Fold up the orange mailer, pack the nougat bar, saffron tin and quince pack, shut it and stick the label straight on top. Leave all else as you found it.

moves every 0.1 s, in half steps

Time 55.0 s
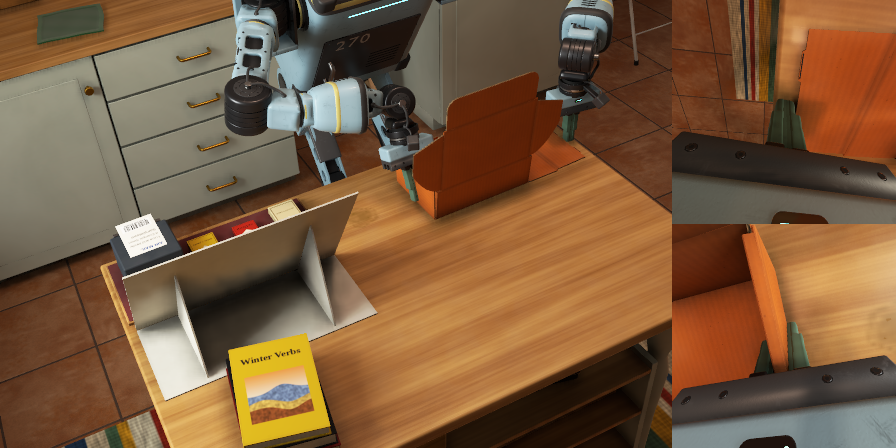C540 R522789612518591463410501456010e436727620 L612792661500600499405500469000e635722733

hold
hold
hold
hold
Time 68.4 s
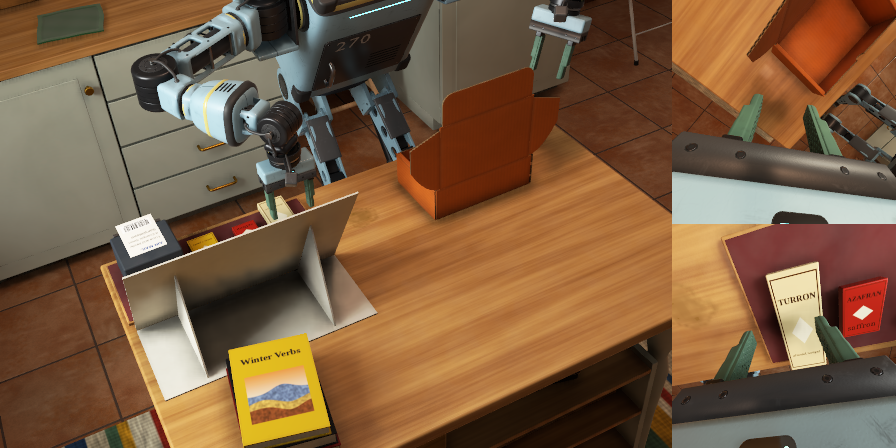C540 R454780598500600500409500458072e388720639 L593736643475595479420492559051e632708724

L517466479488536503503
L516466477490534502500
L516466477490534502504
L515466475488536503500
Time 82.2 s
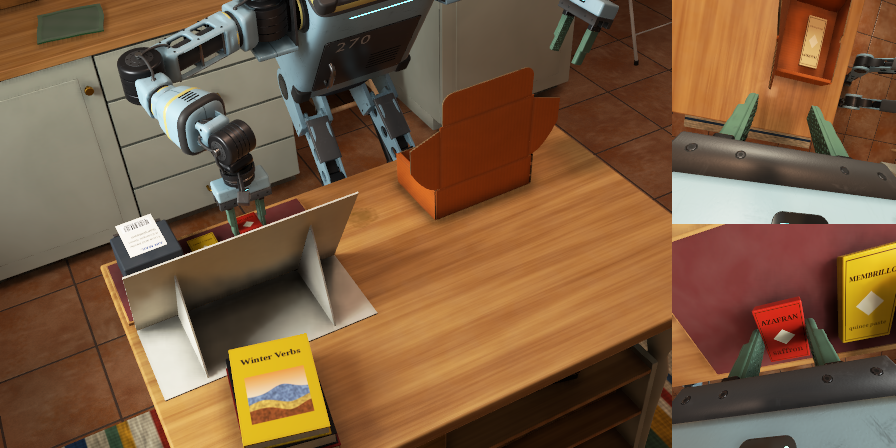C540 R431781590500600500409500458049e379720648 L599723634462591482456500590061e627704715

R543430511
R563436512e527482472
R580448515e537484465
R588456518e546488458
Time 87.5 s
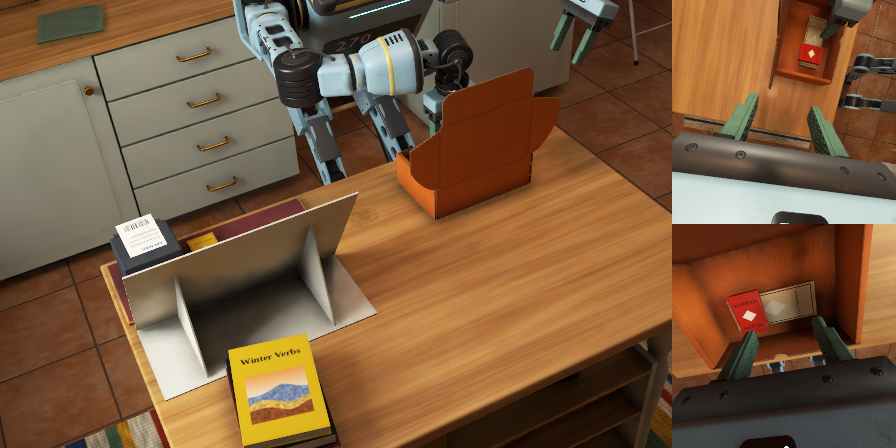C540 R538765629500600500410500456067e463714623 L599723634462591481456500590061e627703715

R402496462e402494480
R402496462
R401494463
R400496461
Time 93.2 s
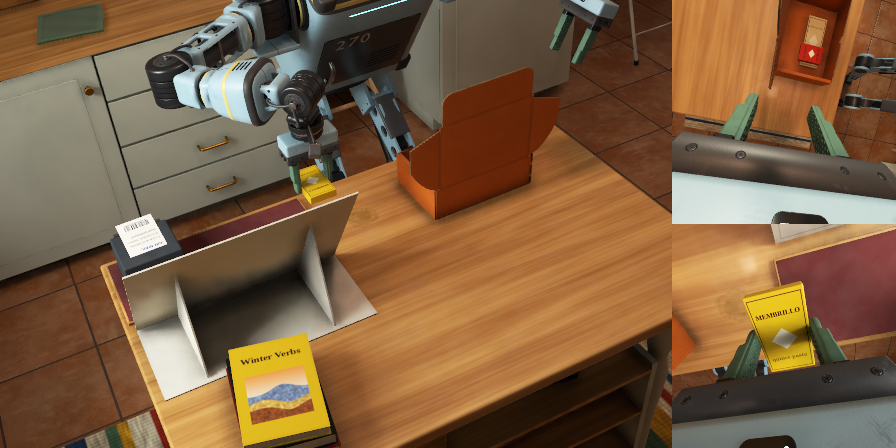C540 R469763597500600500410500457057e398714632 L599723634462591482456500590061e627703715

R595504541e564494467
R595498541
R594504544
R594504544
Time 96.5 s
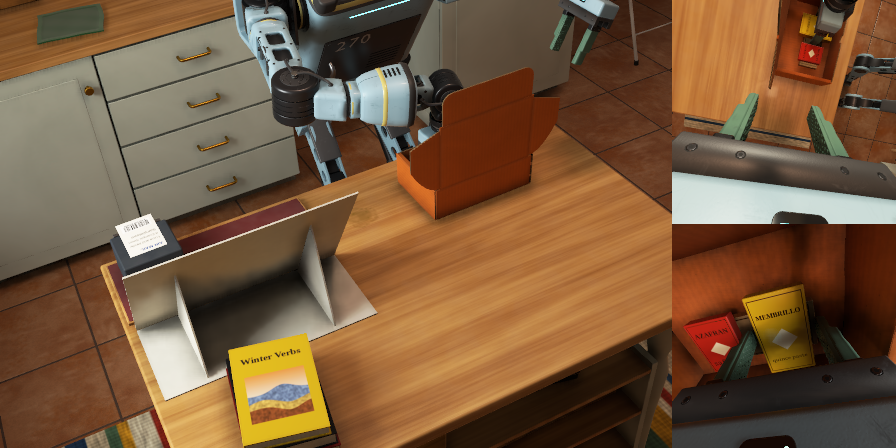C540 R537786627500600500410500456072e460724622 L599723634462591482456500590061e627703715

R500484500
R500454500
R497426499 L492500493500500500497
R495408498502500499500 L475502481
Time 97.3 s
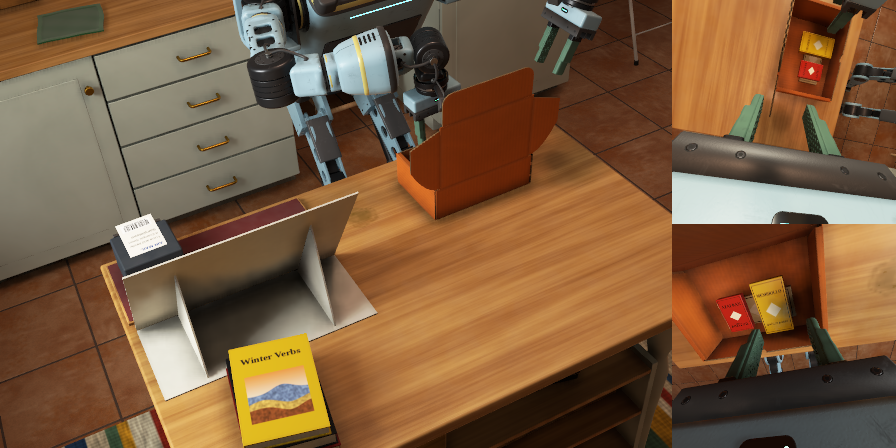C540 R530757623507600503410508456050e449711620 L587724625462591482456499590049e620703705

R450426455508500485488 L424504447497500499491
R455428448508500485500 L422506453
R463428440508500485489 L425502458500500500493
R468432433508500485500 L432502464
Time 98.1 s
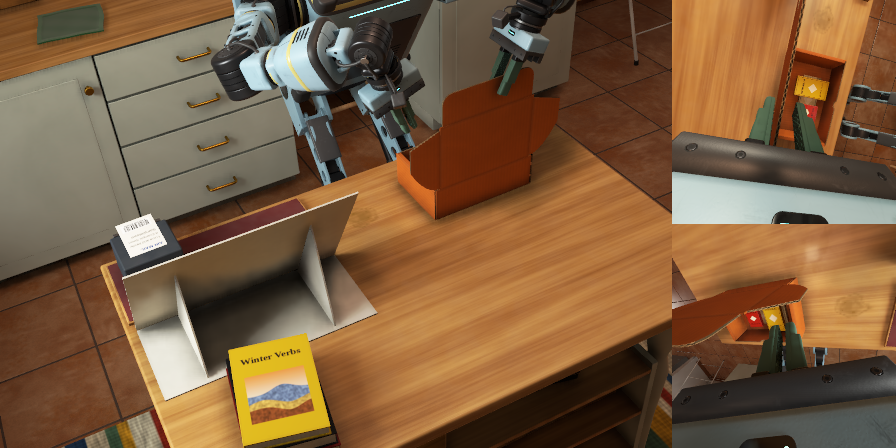C540 R517731593532593516416536459000e437706620 L561725610462591481456500590016e603700690

R519528429505500487500 L500506500
R520556473 L498514505
R519572507501500497500 L498518505
R515574522
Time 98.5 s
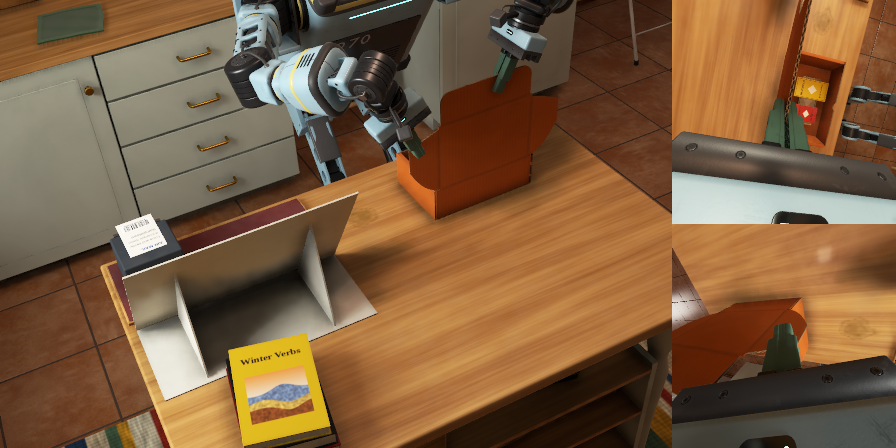C540 R521741585538591519419542460000e441712620 L560725611462590480456501590002e604701690

R503558530497502499500
R490532540
R482510546492504497500
R486504549486508493500
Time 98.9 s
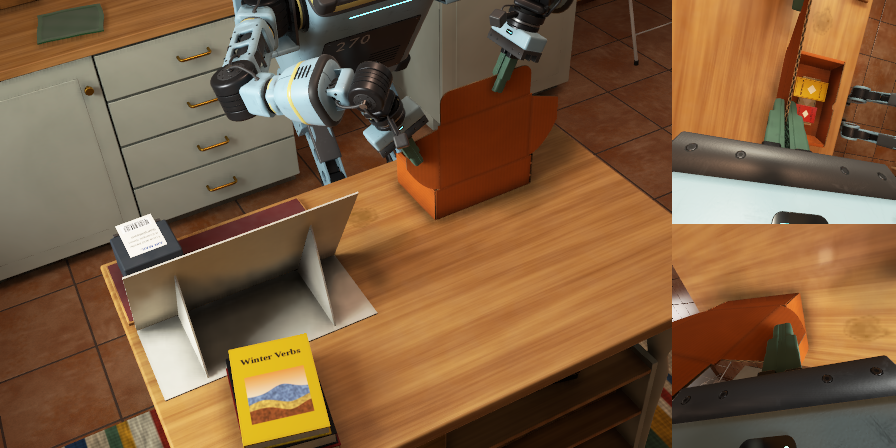C540 R520749593539591515419542460000e431717620 L560725611462590481456501590002e604701690

R495502549482510491500e443502510
R505504548480510492500e451496510
R518504547480510490500
R528504544480510490500
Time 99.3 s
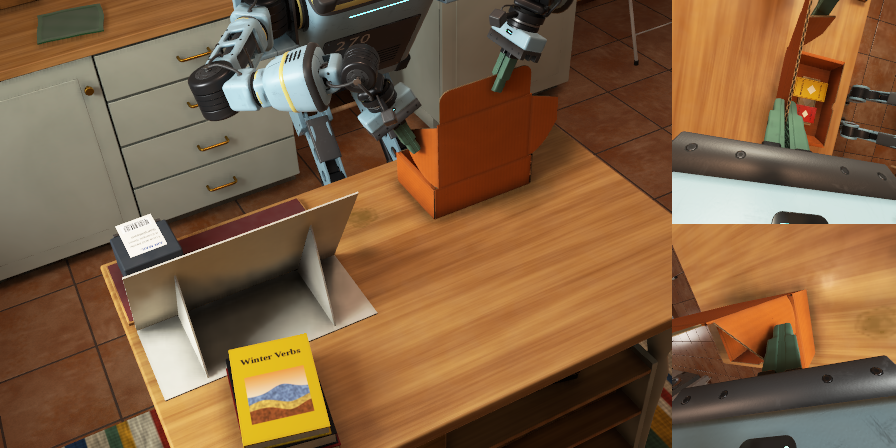C540 R520749604547588497418542460000e421718622 L560725611462590481457501590002e603701690

R540500534477512489500
R550502525474514488500
R556500511476512487500
R559500499484508490500
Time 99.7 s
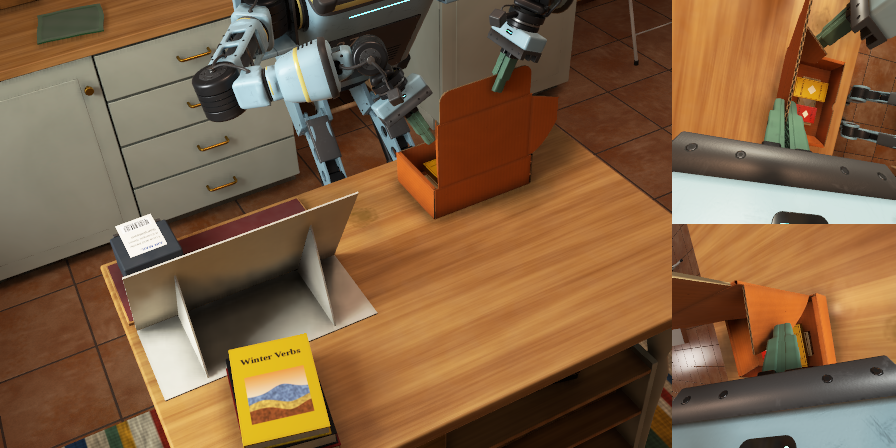C540 R530749609553581476418542460000e424718621 L560725611462590481457501590002e603701690

R555500485490504494500
R546500476494502496500
R531500476
R516502488
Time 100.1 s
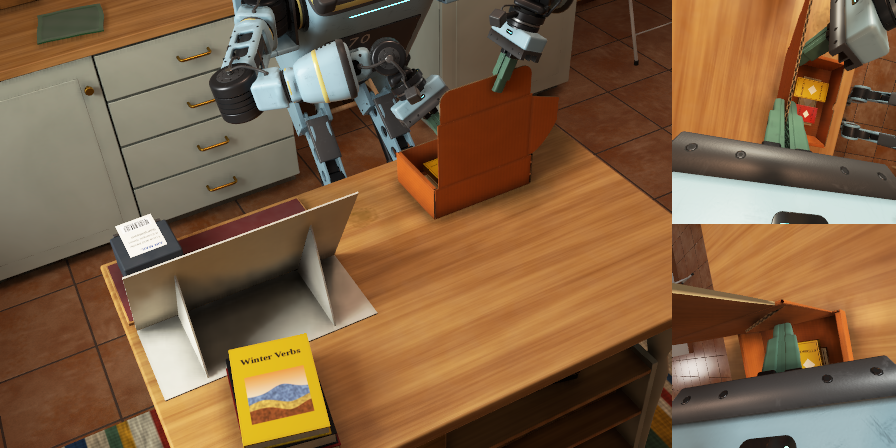C540 R539749606555579471419542460000e432719620 L560725610462590480456501590002e604701690

hold
hold
hold
R495486509496486502500e487484502
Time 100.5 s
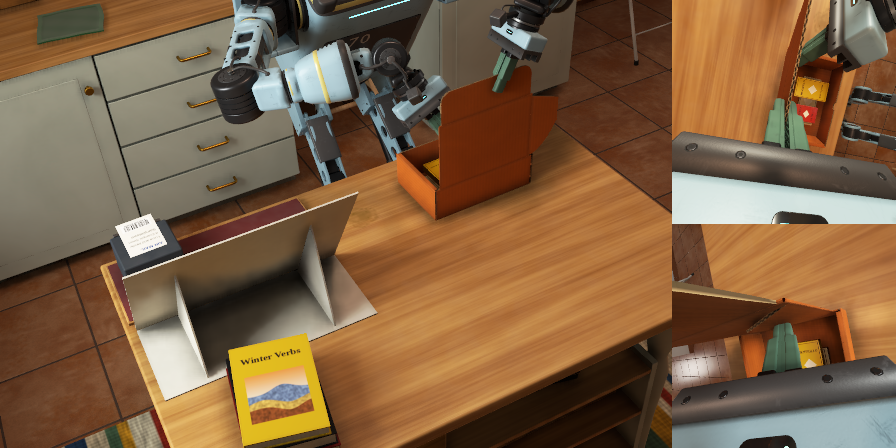C540 R539749606555579472419542459000e433719620 L560725610462590480456502590002e604701690

R488470521493472503500 L500518500503500501538
R482462522492466506500
R476464516492466506510 L504514503503502501540
R472462507491466504508 L523496511
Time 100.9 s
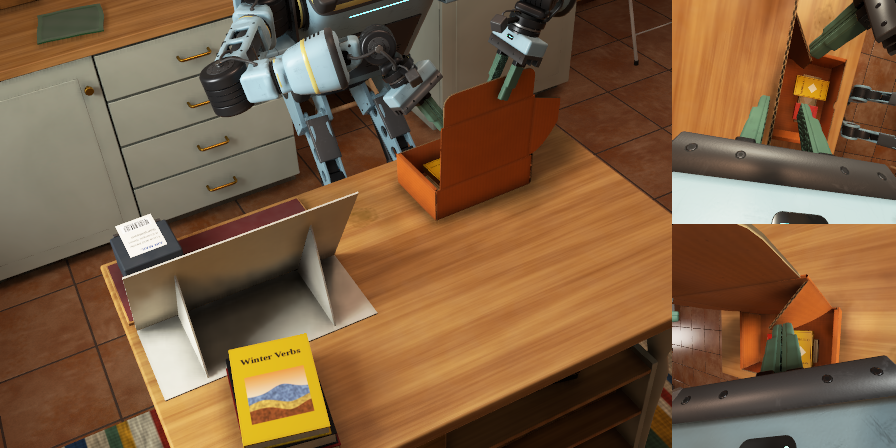C540 R535741610558579481431535437007e428715621 L561727611462591481456500590042e604702690

R468462502491464504511 L546490522500498500518
R467462496490464507500 L567488534501494502500
R466464494490466507505e488492503 L581488539504488505500e547498544
R467464491492466506500e480488505 L568490532510478506500
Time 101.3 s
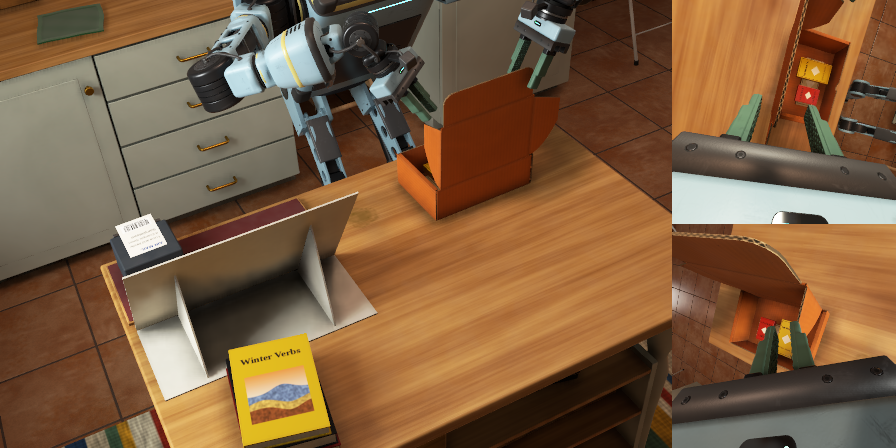C540 R527733609558581490449527418016e422712622 L576725618462590480449497586053e613702698

R468466489492464506507e485482505 L550492521514470507495
R471468485491464504500 L535496514514468507500
R475474481491466504509 L532502511514468507491
R482476475490466507500 L529500510514468507500
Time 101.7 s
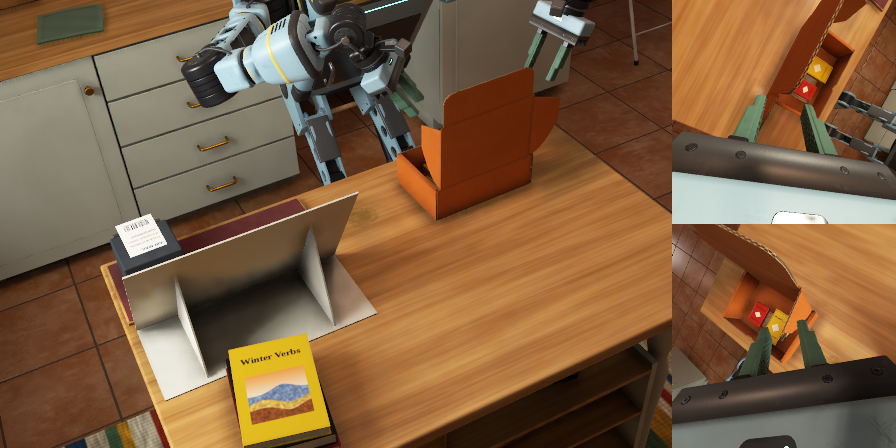C540 R521725605557582500472519406032e420710623 L584724621462590481431486571044e617701703

R488480470490464507511 L527498509514466507496
R494484463491464504500 L526500508514466507500
R501488460491466504507 L525500506514468507496
R508492465490466507500 L525500506515468508500
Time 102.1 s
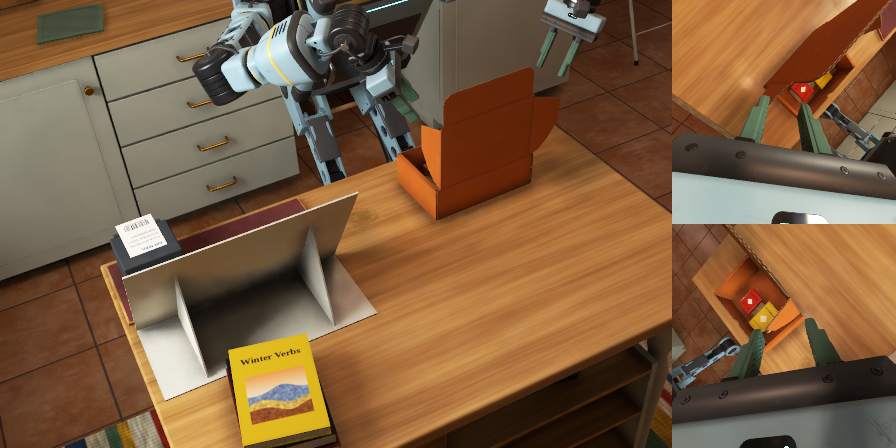C540 R520722597552585509497512401050e426708621 L590724623462590481416475548036e619701705

R514494473489466505503 L523502507515466508496
R524498484489466505500 L523504507514466507500
R529502495489466505500 L522504505514468507495
R537504509489466505500 L523506502514468507500
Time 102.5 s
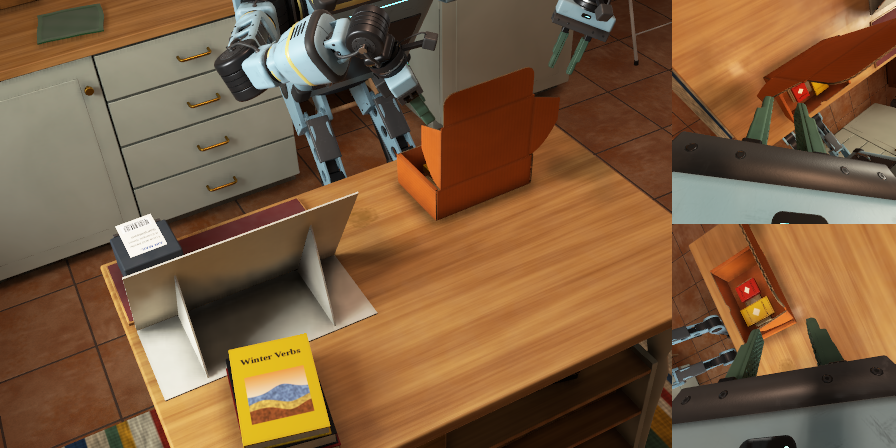C540 R526722595545588515524505403053e438706620 L595724624462590481409466522027e620701707

R547506520490466507490e558486501 L522506500514466507494
R564508532492470506500e567482506 L520508500514466507500e502500504
R578508538493476503486e575486509 L516510497514468507492e500496504
R583506540496486502500e570494513 L514514493514468507500
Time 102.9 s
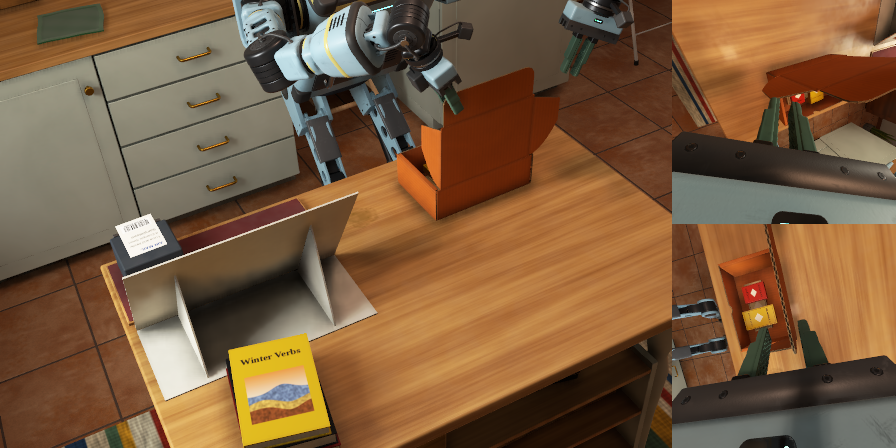C540 R541723602538591519544500410034e452703621 L599726624462591481408460494013e621701707

R579502540498496501496e567492515 L513516490512468507495
R561504531e551496514 L510526489514466507500
R540502519499500498470e528498509 L507534488514466507494
R520500508 L495546489512472506500
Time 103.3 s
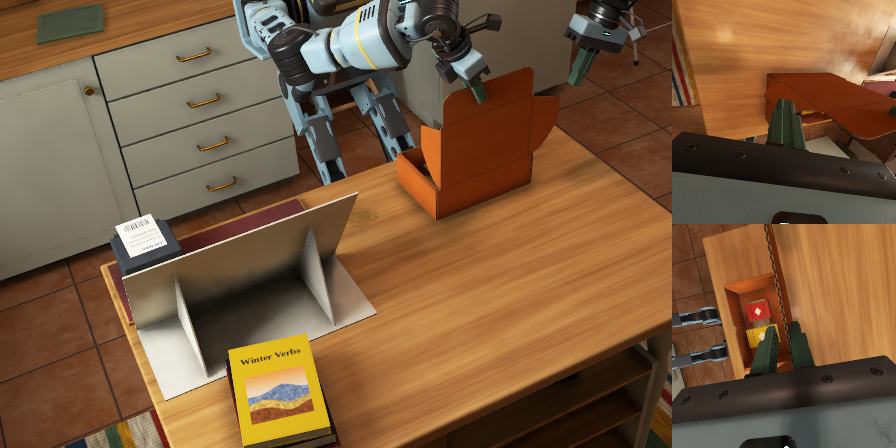C540 R552724608538591519544500410009e464702624 L601733621462591481415458468000e620702706

L486562493509480505500
R500512500 L478574500506488504500
R500518500 L472568507501496502500
R500520500 L471552523
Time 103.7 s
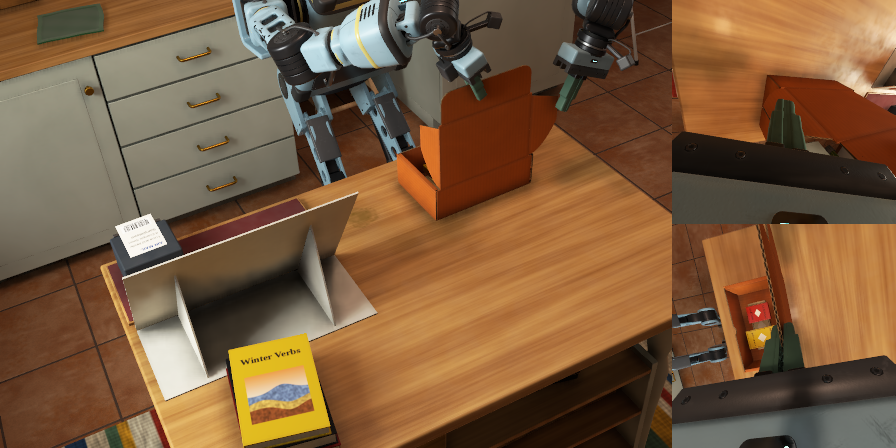C540 R552724608538591518544499410002e464702624 L595748622462591481419458460000e623710707

L474530534496498497500
L472514540491494495500
L468506540486492493500e532498558
L461504534480492492500
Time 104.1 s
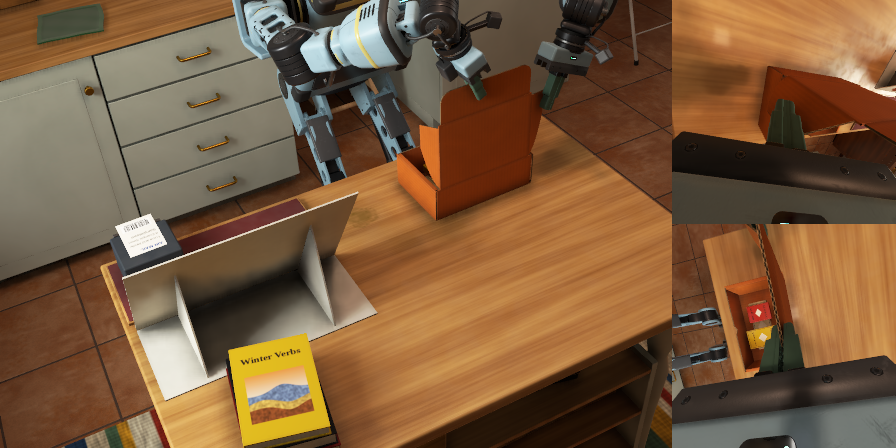C540 R552724608538591518544499410002e464702624 L589750631467590471419457460000e629712718

L457502525479490488500
L451502512479488488500
L448502498477488489500
L450502484477488489500
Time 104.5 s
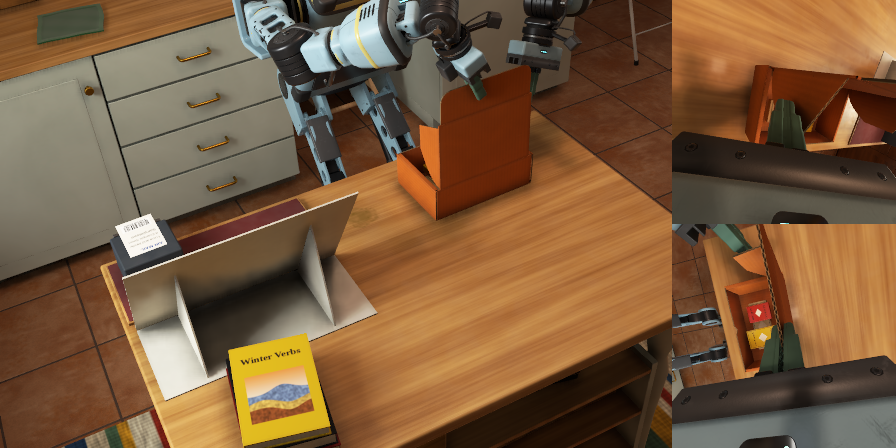C540 R552724608538591518544499410002e464702624 L578750633479585453419458460000e632711723

L452502469474486488500
L462502456477488489500
L473500448483492492500e478496457
L486500447e480496463
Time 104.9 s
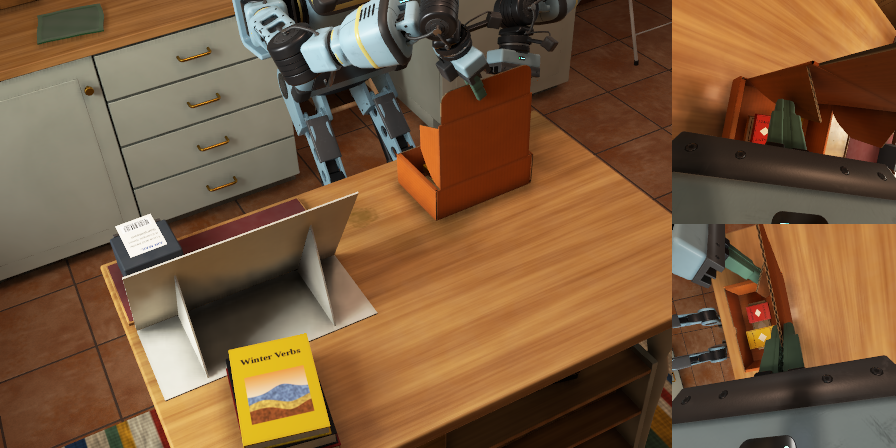C540 R552724608538591518544499410002e464702624 L571750624489579439419458460000e628710716

L495500452497500499500e480496467
L502500471
L502500486
hold
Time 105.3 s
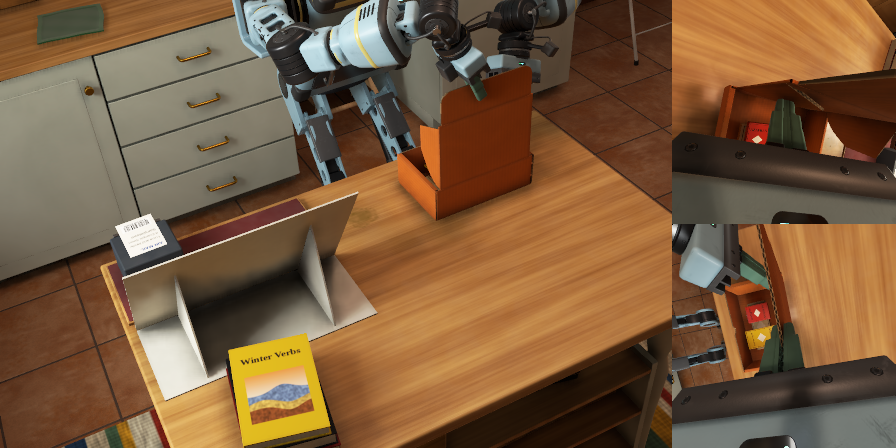C540 R553724608539591517544498410002e464702624 L570750619489578439419458460000e626710712

hold
hold
L501500517
L497500539503500501500
L485492558509504505500
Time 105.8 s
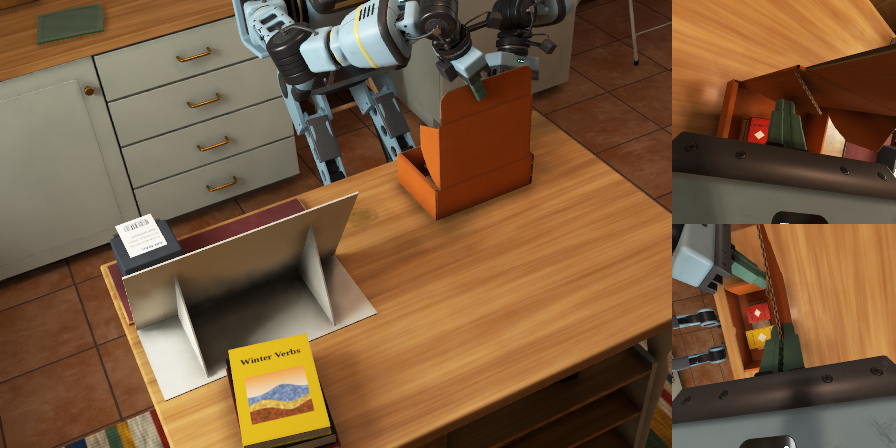C540 R552724608539591517544499410002e464702624 L570750624489579439419458460000e627710714

R500520500503498501528 L474486566518510509500
L481496567523514511500
R502506499503500501500 L496512566526514512500e514498529
R500478500499504503500 L513532560528514513500e520510537
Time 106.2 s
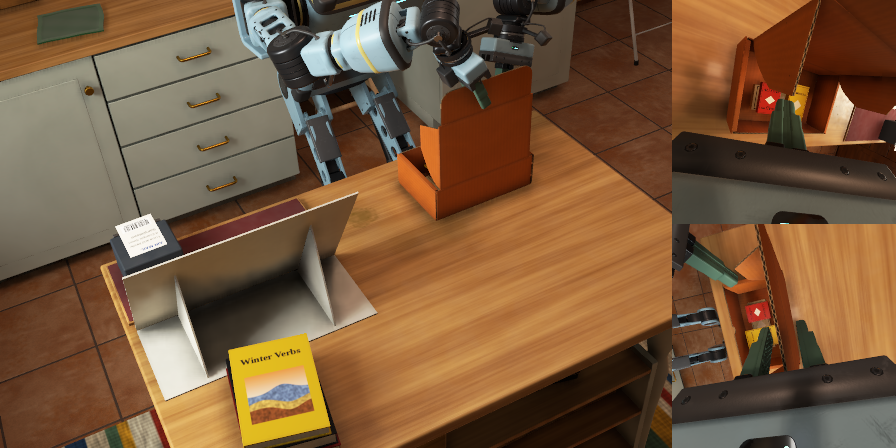C540 R553726608538591519544500410030e464703624 L566749638478586453419457460000e630709720

R499460498497508504500 L525548552527514514500e515524533
R497460495495514509500 L525562535527514514500e509530520
R495472494492524515500 L521568521526514512500
R496482495489528519500 L515562513520510510500
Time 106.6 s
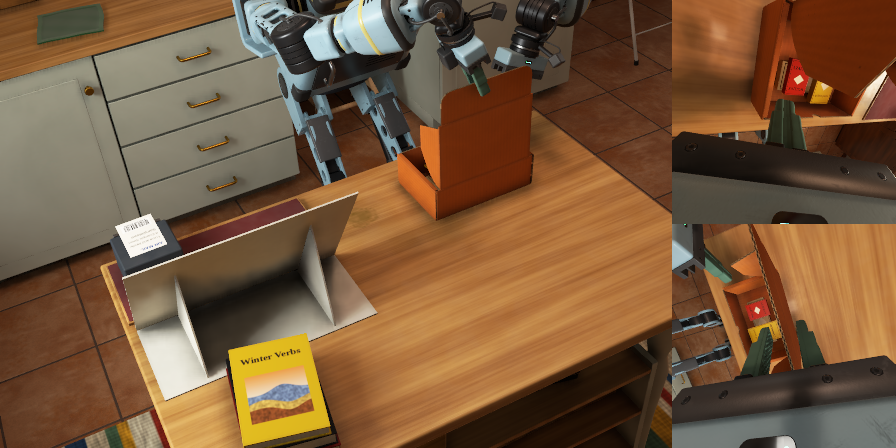C540 R552718607533594511533499406030e466696626 L571762646465590474419457460000e633715725

R496484495491528518500 L510544506514506507500
R496484495491528518500 L505522502
R494486496491528518500
R494486496489526519500 L500500500500502500500
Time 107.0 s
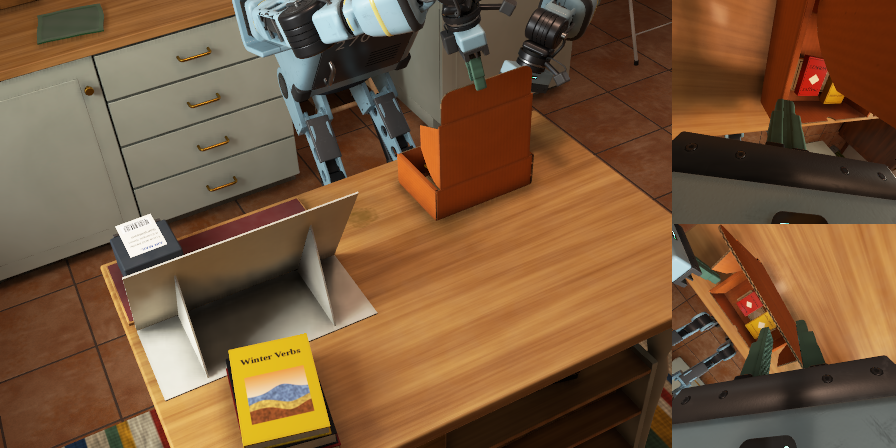C540 R551715606521598498512495401030e471690630 L573768647462590481419457460000e632718724

R496484495488526517500
R501486488490526516500
R503490483493522514500
R505502487495512509500
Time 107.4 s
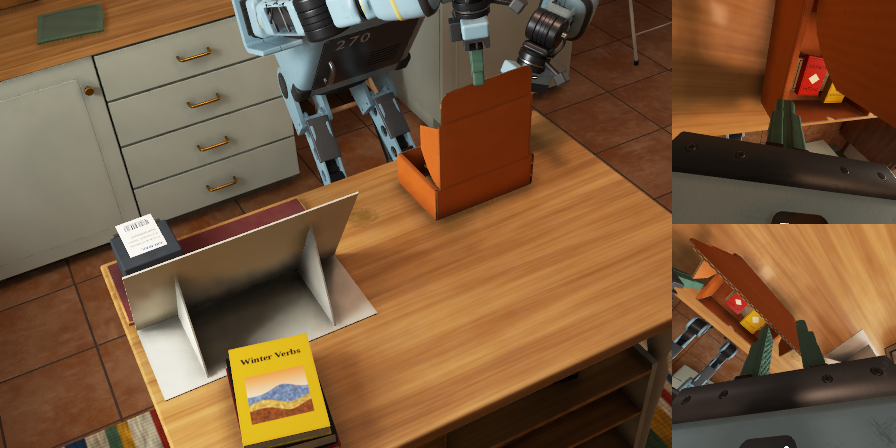C540 R551712604507599489495489401030e479685635 L573768647462590481419457461000e632718724

R503514492
R499520498
R498518501
R499510503
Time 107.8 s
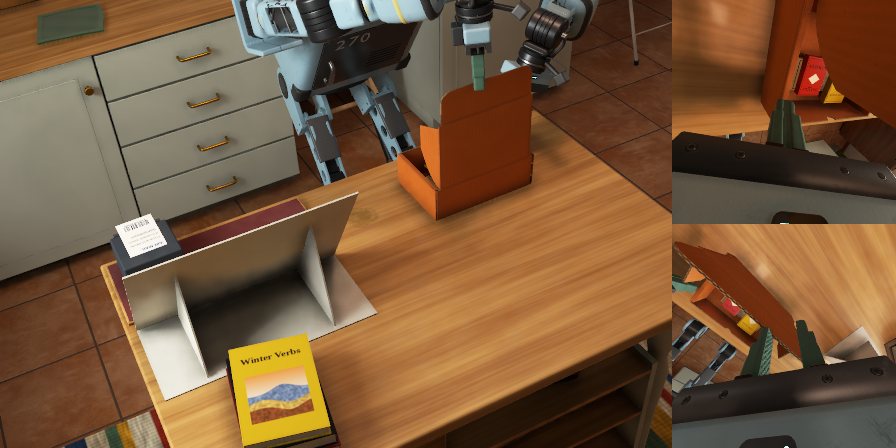C540 R551715603506599487493488401030e479687635 L573768647462590481419457461000e632718724

hold
hold
hold
R501510497500500500500 L498518496
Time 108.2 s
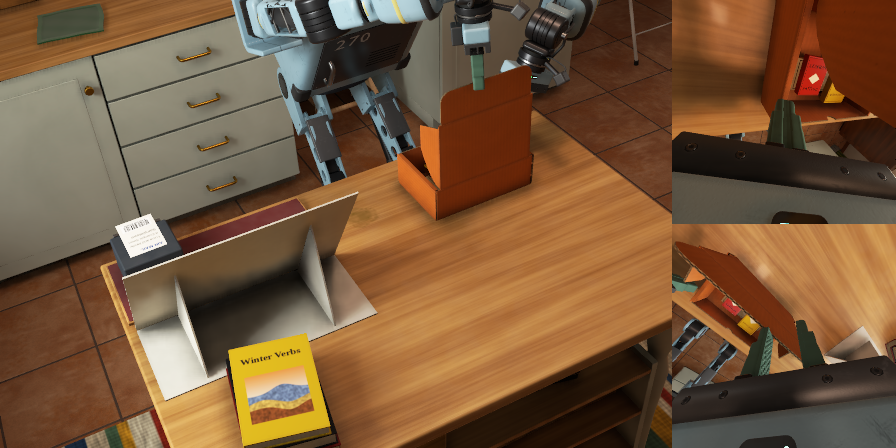C540 R551715603506599487493488401030e479687635 L573768647462590481419457461000e632718724

R500510500 L497532493
R494512507 L497534493
R490516516503502501500 L500528496
R486524522507502506500e485506492 L502516499502500499500
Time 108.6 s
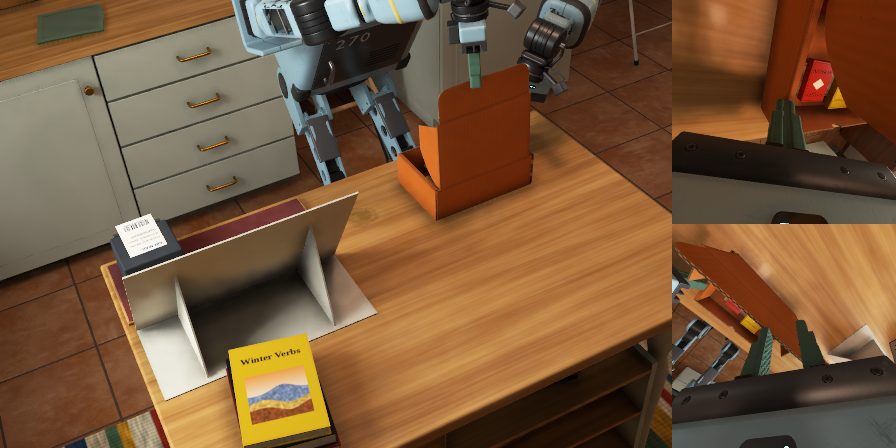C540 R549715607507599489492489401030e476687633 L572773646461590481419457461000e632721723

R484532523512500507506 Le502498499
R481544516516500510500
R477556508514500511529
R480566500509500509500
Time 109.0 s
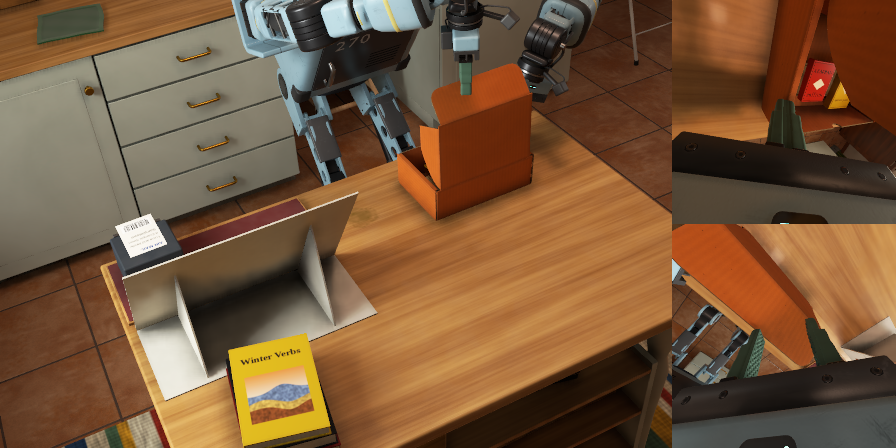C540 R545721611501600500493500400059e474689631 L572773646461590481419457461000e632721723

R485564496504500505530
R488556493499500503500
R493552494498500501518
R496550500496500502500
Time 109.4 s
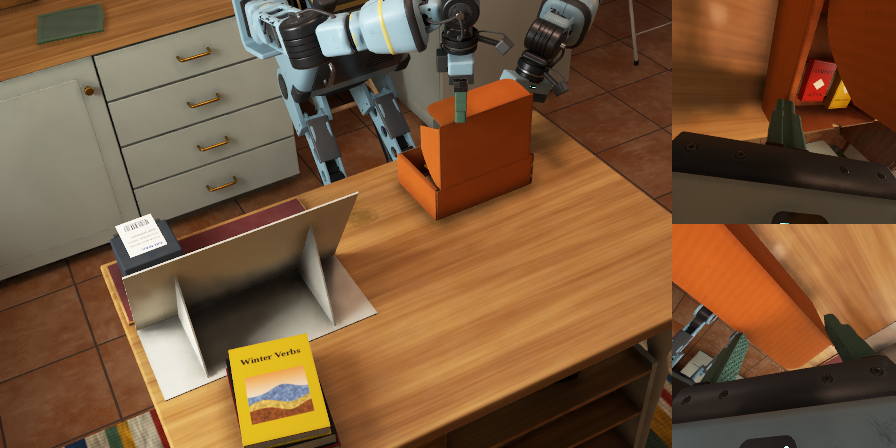C540 R543732611501600501492501400093e470696627 L572773646461590481419457461000e632721723

R500548509496498500491e484514490
R500544513495500498500
R500536513495500498500
R499524507
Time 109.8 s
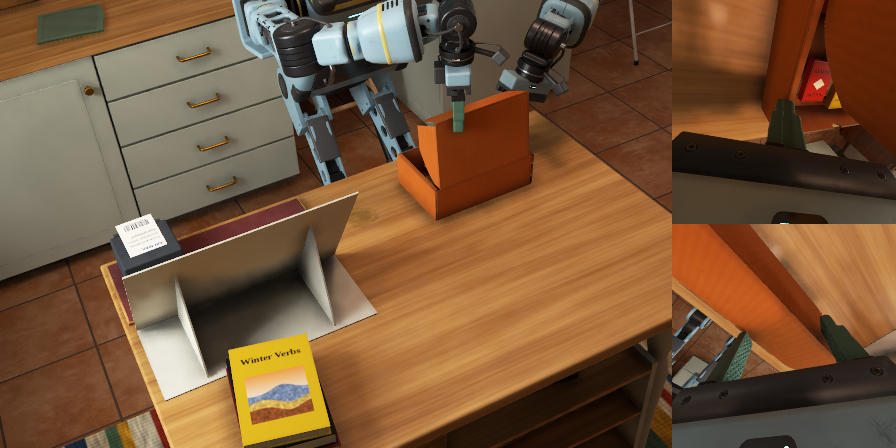C540 R542740614501600497493497400084e466699625 L572773646461590481419457461000e632720723

hold
hold
R504504498500500500490
hold
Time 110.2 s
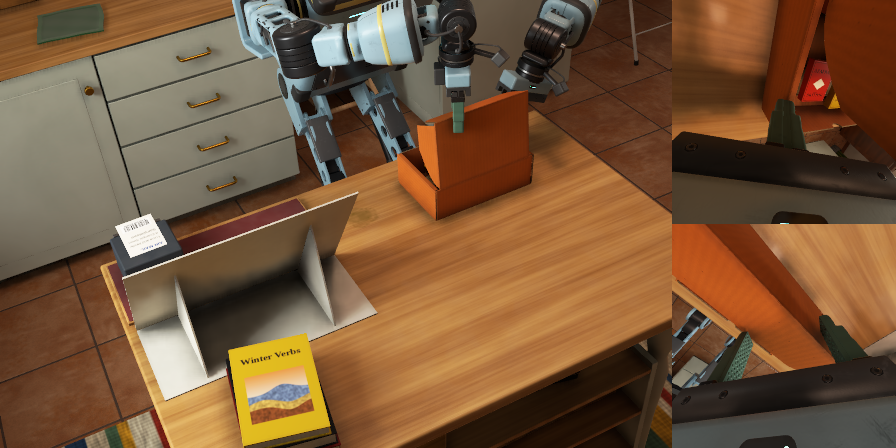C540 R542740614501600497493497400076e466700625 L572773646461590481419457461000e632720723

hold
R502502499
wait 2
R494516516494500496500
R485530534488500494500
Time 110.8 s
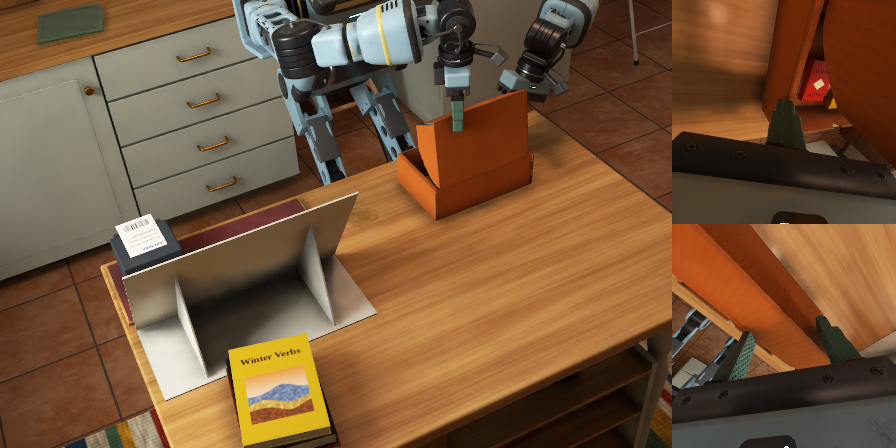C540 R542741615503600495493495400076e464700625 L572773646461590481419457461000e632720723

R478544546483500492500
R478554552480500490496
R480564551479500488500
R485572547481500489500
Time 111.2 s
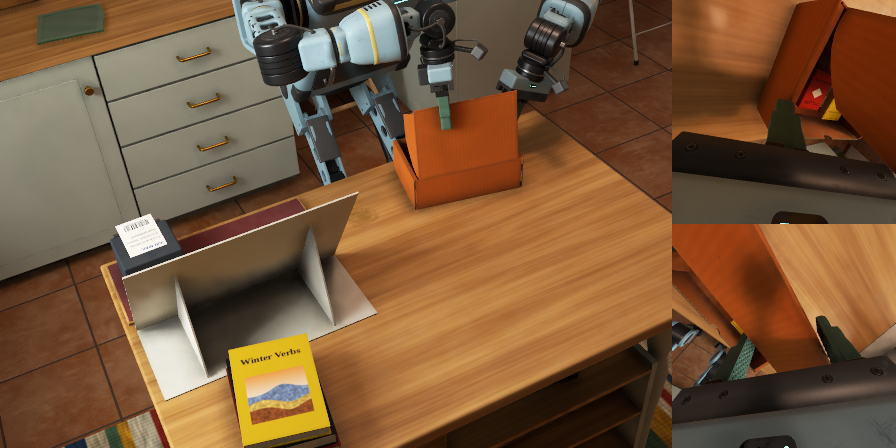C540 R537749624511597477492478403074e455702622 L572773646462590479418457462000e632720724

R489572536480500490494e487520495
R490566529485500492500
R491562524502500499500
R488562512521502508500
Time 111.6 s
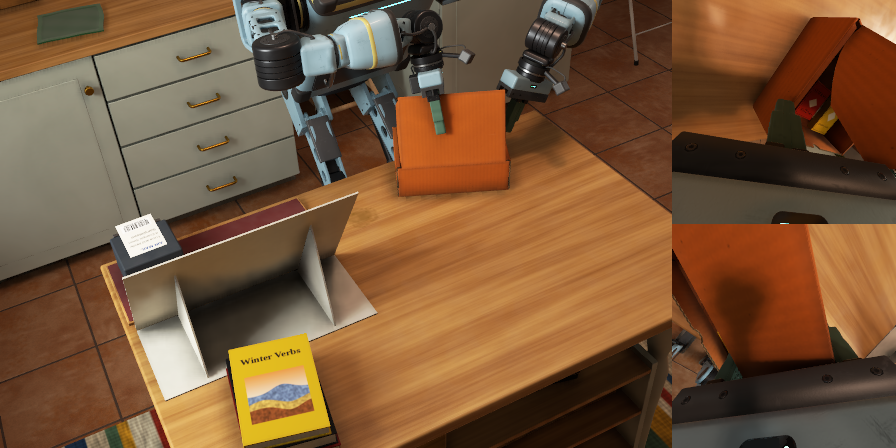C540 R535757632515593466491467406072e455704622 L573773646461590479419456461000e632721723

R485562501535502514500
R482570504546500518514
R482582513550500516500
R484592512550500516509
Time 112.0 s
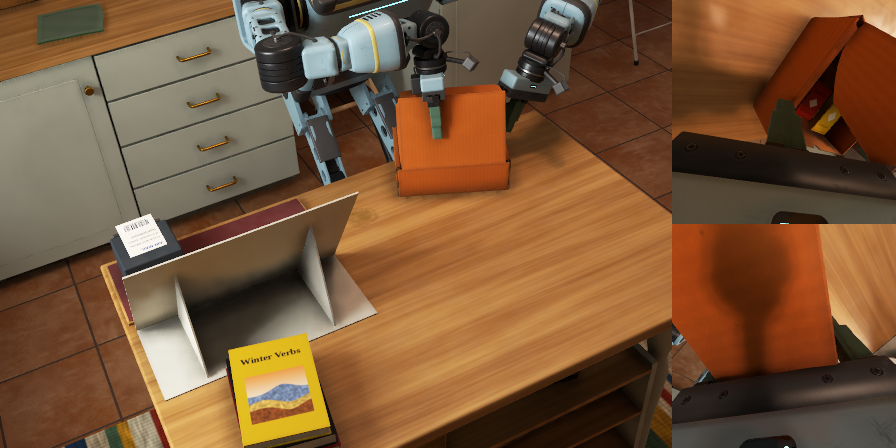C540 R534758632506597479492479403090e456706622 L573773646462590480419457461000e632721723

R503504492500500500500 L501504493500500500500
R506500488
hold
L499504498502500499500
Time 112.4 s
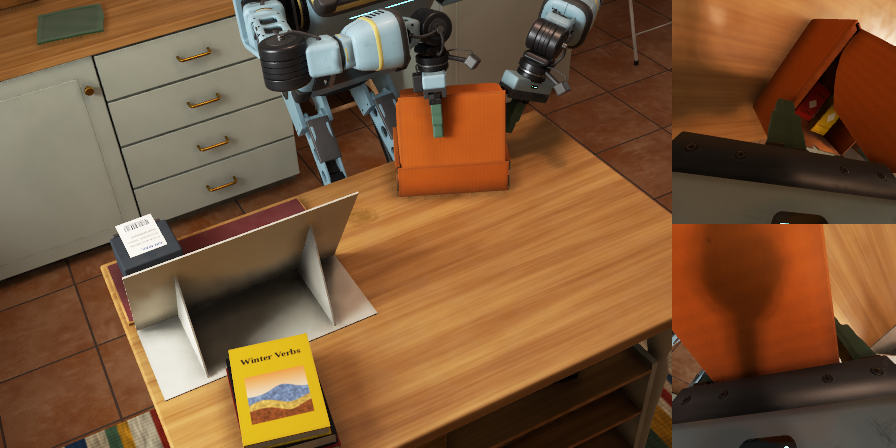C540 R534757632505596474492475404092e457705622 L573773646462590479419456461000e632721723

R498514496510500498497
R498514496 L499504498
L499506498
L499512498
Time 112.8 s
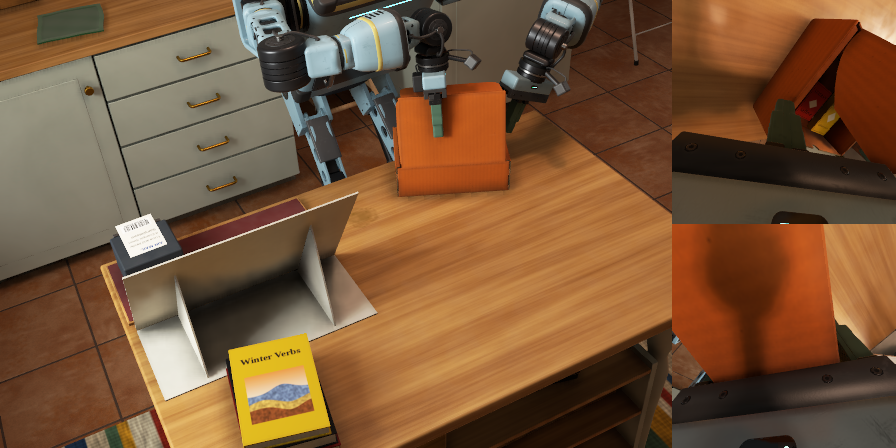C540 R534757632505597476492477403089e457705622 L573773646462590480419457460000e632721723

L499516498
R498514496505500497500
hold
hold
